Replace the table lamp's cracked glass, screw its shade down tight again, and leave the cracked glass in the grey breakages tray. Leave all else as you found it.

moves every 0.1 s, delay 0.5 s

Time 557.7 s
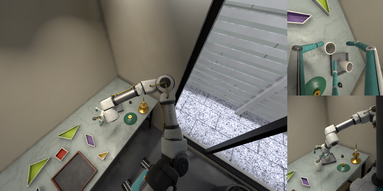C555 R413710348448577536518468593089t500449700i544525699m455526700e528617347

Rt500512500i490494500m511494500
Rt500501500i490494500m505497500
Rt500502499i498499499m504496499
Rt500508498i494497498m510491497
Rt500515497i489494496m516488496
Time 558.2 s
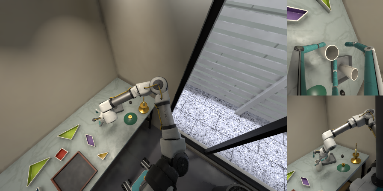C555 R409720350448577536518469593074t500457700i538522700m462522700e521622348

Rt500515497i487493497m516488496
Rt500517497i490494498m518484496
Rt500515497m516482495
Rm515481495
R500496498m514480495
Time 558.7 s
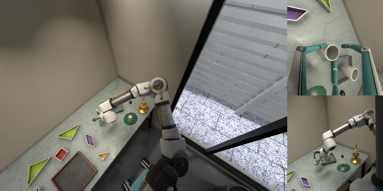C555 R409721350448577536518469593058t500463699i527515699m467520700e522623349

R501488499
R503478499500501500500
R508462501500504500500
R513448502500506500500m514479495
R517436504500508500500e528476492
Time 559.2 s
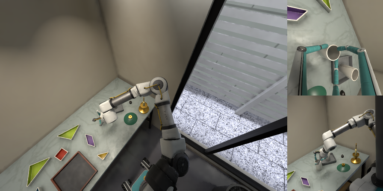C555 R409721350448577536518469593045t500466699i512507695m470523699e522623349

R520431504500509500500e530477491
R521429505500509499500e530478490
R522429505500510499500e528478489
R523429506500510499500e528479488
R526430507500510500500e528481488
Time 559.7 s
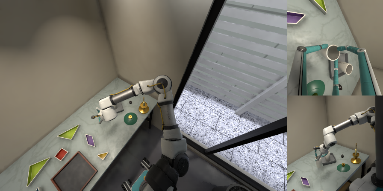C555 R412709351449577538522468592045t500466699i512507695m469522700e526618347

R533436509500511500500e532485489
R541442513500512500500e537491491
R550453516500512500500
R557464519500512500500m514478495
R563477521500511499500
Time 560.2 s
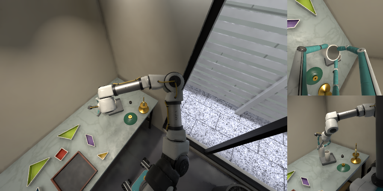C555 R420681355455577544533469589045t500466699i512507695m469522700e537608343

R566487522500511499500
R567494523500510499500e555528500
R568497523500510499500e554534501
R568498523500510499500e553539500
R568498523500511500500e551541498
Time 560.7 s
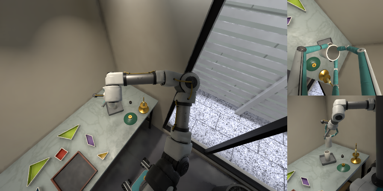C555 R439662362462577551547469583045t500465699i512507695m468521700e552604339

R568499522500511500500e548545497
R568499523501511499500e545548496
R567500523500510499500
R564504522500510499500
R547521516500509499500
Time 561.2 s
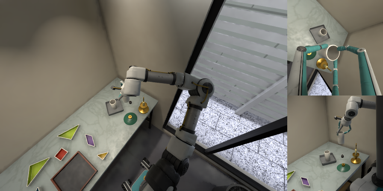C555 R466660372469578555558469576045t500465699i512507695m467520700e574614338

R528540508500508499500
R512554502
R504559499
R501559498
R500557498
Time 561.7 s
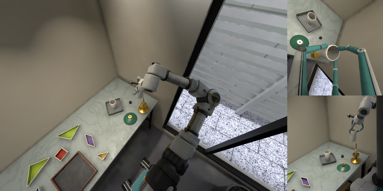C555 R493660382477577559568469567045t500465699i512507695m467520700e591633336

R500548498
R500536498
R500521498
R499510498
hold
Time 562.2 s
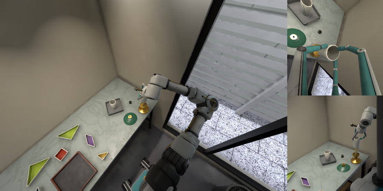C555 R498682384481578560571469563045t500465699i512507695m467520700e596648336

hold
R500499498
hold
hold
hold
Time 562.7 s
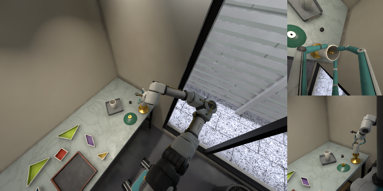C555 R498694384481578560571469563045t500465699i512507695m467520700e598656335

R500504497
R500509497
R500513497
R499513497
R499512497
R499510498
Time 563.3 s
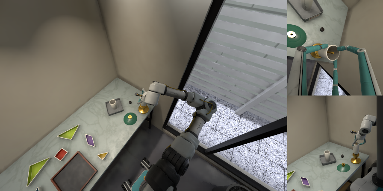C555 R498695384481578560571469563045t500465699i512507695m467520700e598656335

R500507498
hold
hold
hold
hold
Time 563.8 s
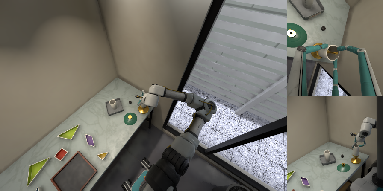C555 R498700383481578560571469563045t500465699i512507695m467520700e599659335

Rt500507499m508490498
Rt500501500m500500501
Rt500499500i501501500m499500500
Rt500499500i502501500m498500500
Rt500498500i503502500m498500499
R500498499t500498500i503502500m497501500
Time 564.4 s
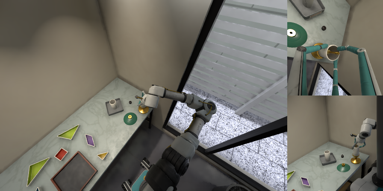C555 R498702383481578560571469563045t500465699i512507695m467521700e599660335

R501490495t500491500i513508502m493503500
R501481489t500495500i512507503m498500500
R498472477498496498500t500493500i518510503m495502500
R493467466495492495500t500497501i513507502m497501500
R486473459491488492500t500499501i509505501m498500500
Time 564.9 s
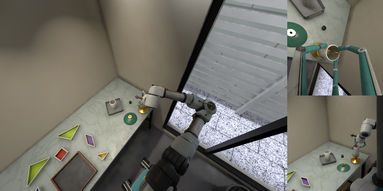C555 R498702383481578560571469563051t500462699i515508695m465522700e599660335

R481483457489485491500t500503500i501501500m503498499e485461507
R477496460487483490500t500505499m504497499e483462507
R474505465486482489500t500505500i497498500m504497500e480466509
R472514473486481489500t500505500m504498500
R471522480486481489500t500505500i497498500m504498500
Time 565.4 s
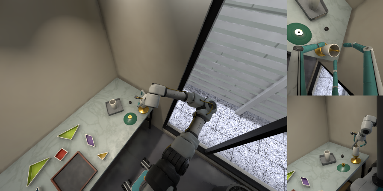C555 R497694376480580557567469567078t500453700i536521699m459524700e598656335

R471530487486481489500t500504500m504498500
R470536492486482490500t500502500i497499500
R469540496486482490500t500506499i491495499m508495499
R469542498486482490500t500504500i497498500m503498500
R469542498486481490500i498498500m503498500
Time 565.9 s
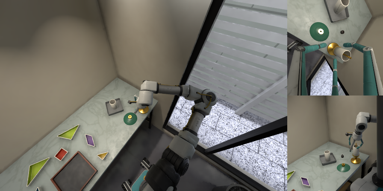C555 R488695361482591537544474586068t500460699i534519699m464521699e590638339

R470541498487482490500t500507499i493496499m508496499e447499518
R473536497489484492500t500501500i498499500m502499500
R479528497491488494500i502501501m499501501
R487517498494492496500i505503501
R494508498
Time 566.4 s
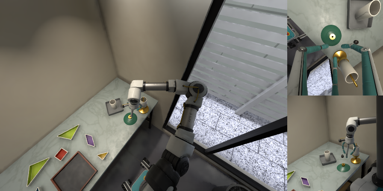C555 R477711357491598515518487598053t500467699i527516699m471517699e573627344

hold
R499500498
hold
hold
hold
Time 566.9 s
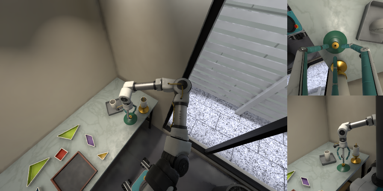C555 R469723356500600500499500600051t500468699i528516699m472516700e555627350

R500506499
R500513499
R500523499
R499529500
R500528499
R500523499t500502500i498499500m503498500
R500514499t500504500i496498500m505497500
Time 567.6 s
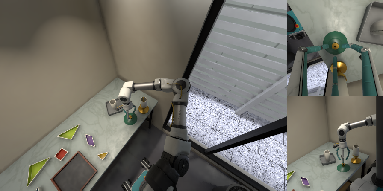C555 R468724356500600500498500600052t500468699i528516699m472516700e554627350

Rt500504500
Rt500504500i496498500m505497500
Rt500504500i496498500m505497500
Rt500504500i496498500m505497500
Rt500504500i496497500m505497500
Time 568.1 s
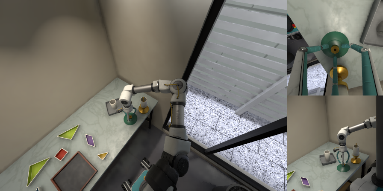C555 R468735356500600500498500600051t500469699i528516699m473516700e551630352

Rt500504500i496497500m505497500
Rt500504500i496498500m500500499
Rt500499500i496498500m500500499
Rt500502499i497498499m506497498
Rt500507498i492495497m512493497
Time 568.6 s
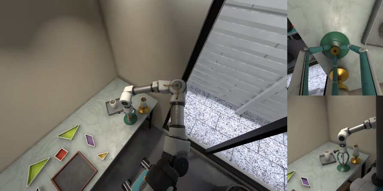C555 R468737356500600500498500600035t500476699i521513699m481511700e551631352

Rt500510497i488493495m515491495
R500497498m513492496
R500489498m513493496
R500478498e507497498
R500461499500502500500e510493496
R500447498500504500500i488494496e512489494
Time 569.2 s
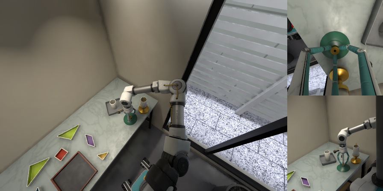C555 R468737356500600500498500600027t500479699i517510699m484509699e551631352

R499435499500505500500t500510498i486493496m515491495
R500430498500506500500t500511497i484492495m516490494
R500427498500507500500t500513496i483491494m518489493
R501426498500507500500
R503426500500507499500
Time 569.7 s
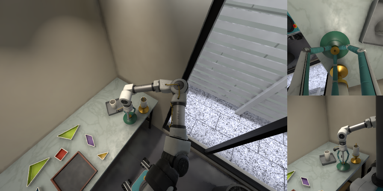C555 R468730356500600500499500600027t500479699i517510699m484510699e552629351

R508427504500507499500e508483490
R518434512500508499500
R529443521500509500500
R542459531500509500500
R549473537500508500500
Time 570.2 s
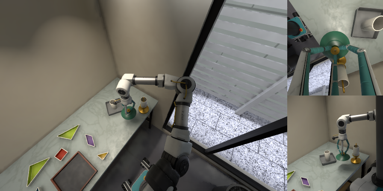C555 R468702356499600500508500600026t500480699i517510699m484510699e557621347

R554486541500507499500
R555495542500507499500
R549507537501507499500
R541517530501507499500e525527501
R526525518
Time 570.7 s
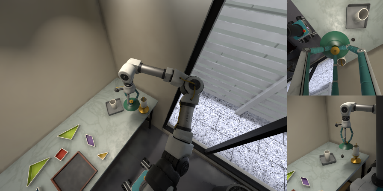C555 R478680364499600500519500598026t500480698i517510699m484510699e563616343

R513528509
R505527502
R501522499t500512497i482492494m518488493
R500513498
R500506498
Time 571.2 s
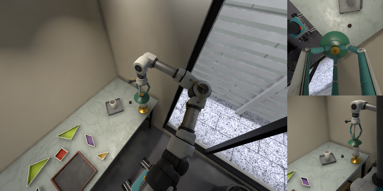C555 R497681379500600499528501596026t500480698i517510699m484510699e576624342

hold
hold
hold
hold
R500506498
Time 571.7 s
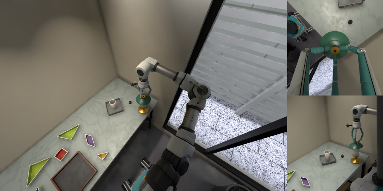C555 R499691381500600500530500596026t500480699i517510699m484509699e578629342

R500513498
R500518498
R500516499
R500510498i483491494m519489492
hold
hold
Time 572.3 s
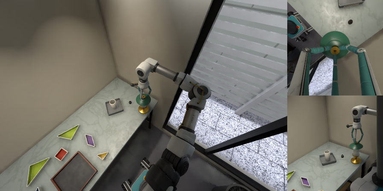C555 R499692381500600500530500596026t500480699i517510699m484509699e579630343

R500499498
hold
hold
R500499499500501500500t500506499i491496498m510494497
Rt500499500i500500501m500500501
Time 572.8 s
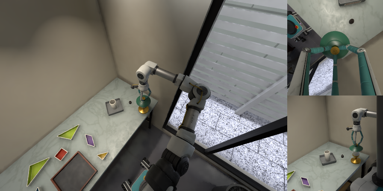C555 R499698381500600500530500596026t500480699i517510699m484510699e579632343

Ri501501500m499500500
Rt500499500i501501500m499501500
Rt500498500i501501499m499501499
R500497498t500498500i502501500m498501500
R499490499500499500500t500491500i507504500m491505500
R497481502500498500500t500497500i503502500m496502500
R487474512500495500500t500494500i506504500m493504500
R476474524500491500500t500498500i503502500m497501500
R465481536500486500500
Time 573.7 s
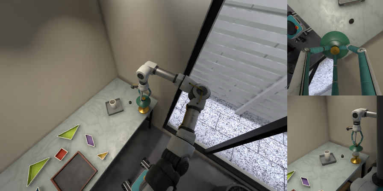C555 R499698381500600500530500595031t500477699i519511700m482511700e579632343

R457492543501482500500t500501500e443487515
R454507543501479501500e441495516
R453522538501477501500e442506517
R458538526501477501500
R464550514501478501500i499499500m501499500
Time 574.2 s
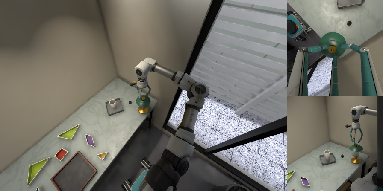C555 R496692384500600499526500597048t500469699i526515700m474515700e574627344

R471559503501479501500m501500500
R475563497501480501500
R478563493501480501500
R480559492501482501500
R484548493501486501500e485524508
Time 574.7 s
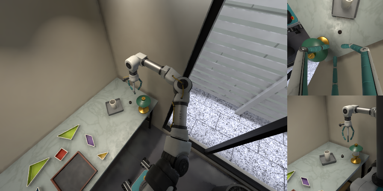C555 R479695400501600499498501600048t500470699i527515700m474515700e552624349

R488535494501490500500
R493520496500494500500
R496509497
R498502498500498501500
R500500498
